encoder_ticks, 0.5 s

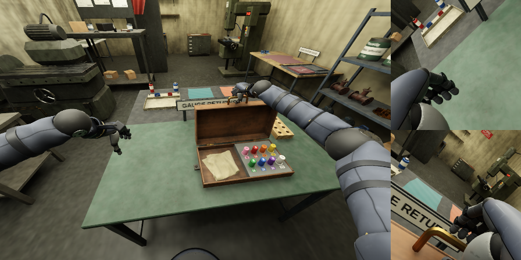R joints 82 34 -77 63 51 -38 34, 808 -228 318, 42 6 -91, 90 12 42, 35, tips 15 22 124, 21 72 125, 4 72 125, -12 72 122, -28 74 109. L joints 80 74 -77 124 60 -70 53, 499 301 273, 0 0 -100, -100 0 0, 69, tips 15 -5 124, 21 -89 125, 4 -89 126, -12 -90 122, -28 -91 109. Torso joints 822. Base. Head 0 42. Camera 134 0 680, 74 0 -67, 0 -100 0
2983,2437,1172,2768,2627,1616,2432,35,15,22,124,21,72,125,4,72,125,-12,72,122,-28,74,109,2954,2890,1169,3456,2733,1246,2655,69,15,-5,124,21,-89,125,4,-89,126,-12,-90,122,-28,-91,109,822,0,0,2048,2050,2526

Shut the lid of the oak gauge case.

2984,2437,1172,2769,2627,1614,2432,18,15,31,124,21,64,125,4,63,125,-12,62,122,-28,64,109,2954,2891,1169,3456,2734,1246,2655,70,15,-5,124,21,-89,125,4,-89,126,-12,-90,122,-28,-92,109,822,0,0,2048,2051,2526
